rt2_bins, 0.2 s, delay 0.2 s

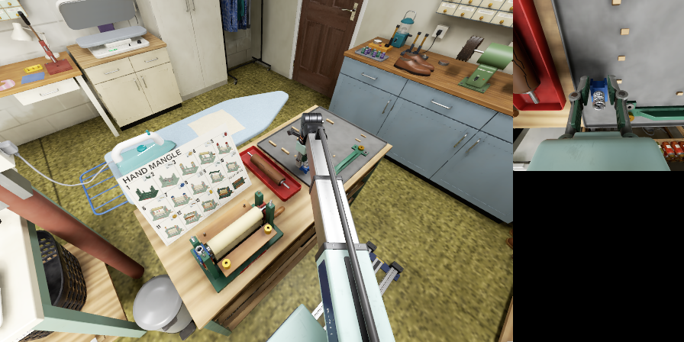R 592 602 52, 0 0 -100, 100 2 0, 30. Base. Head 50 50. Camera 5 229 778, 41 49 -77, 77 -64 0

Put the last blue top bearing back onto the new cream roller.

0 100 122 155 128 128 128 230 128 128 128 128 128
